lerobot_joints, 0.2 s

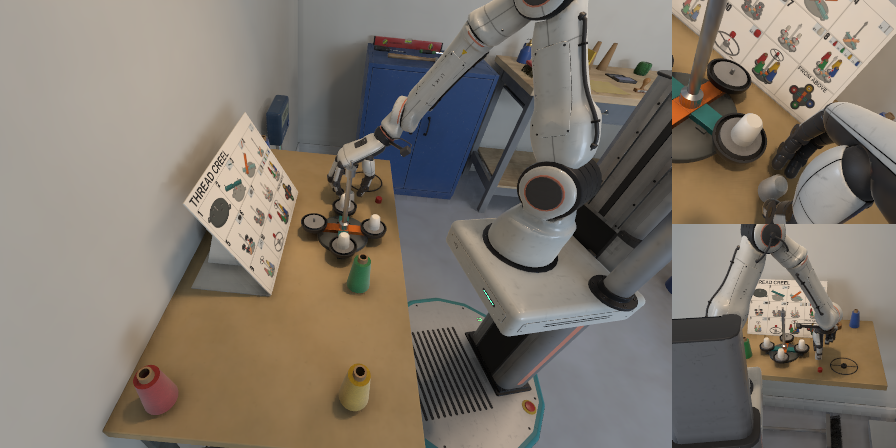R joints 63 23 125 66 36 -131, 384 -374 40, 0 0 -100, 99 -13 0, 38, tips 21 37 177, 34 96 178, 9 96 178, -14 57 94, -31 55 85. Torso joints 508. Base. Camera 634 458 666, -18 -72 -66, -98 18 8
{"j1.pos": 63.4, "j2.pos": 22.6, "j3.pos": 125.5, "j4.pos": 65.5, "j5.pos": 36.0, "j6.pos": -131.0, "grip.pos": 28, "thumb_x.pos": 21.1, "thumb_y.pos": 36.6, "thumb_z.pos": 176.5, "index_x.pos": 33.9, "index_y.pos": 95.9, "index_z.pos": 178.1, "middle_x.pos": 9.1, "middle_y.pos": 96.4, "middle_z.pos": 178.0, "ring_x.pos": -13.8, "ring_y.pos": 57.2, "ring_z.pos": 93.5, "little_x.pos": -30.6, "little_y.pos": 55.3, "little_z.pos": 84.8, "t1.pos": 508.0, "forward.pos": 0.0, "left.pos": 0.0, "turn_left.pos": 0.0}

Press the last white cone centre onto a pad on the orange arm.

{"j1.pos": 63.4, "j2.pos": 23.7, "j3.pos": 125.6, "j4.pos": 67.8, "j5.pos": 35.7, "j6.pos": -133.5, "grip.pos": 28, "thumb_x.pos": 21.0, "thumb_y.pos": 36.7, "thumb_z.pos": 176.5, "index_x.pos": 33.9, "index_y.pos": 96.0, "index_z.pos": 178.0, "middle_x.pos": 9.1, "middle_y.pos": 97.1, "middle_z.pos": 178.0, "ring_x.pos": -13.9, "ring_y.pos": 57.2, "ring_z.pos": 93.5, "little_x.pos": -30.4, "little_y.pos": 55.3, "little_z.pos": 84.9, "t1.pos": 508.1, "forward.pos": 0.1, "left.pos": 0.0, "turn_left.pos": 0.0}
